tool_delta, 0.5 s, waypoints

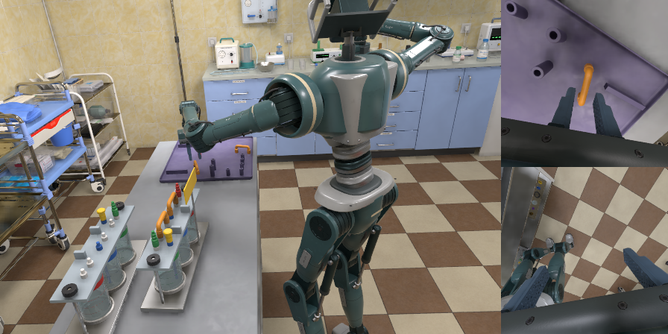R 420 392 1558, 0 100 0, 78 0 63, 110. L -268 659 1388, 0 100 0, -96 0 -28, 28. Base. Camera 731, -3 46 89, 100 5 0

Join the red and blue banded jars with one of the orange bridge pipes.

R500500500 L500501535500500500501
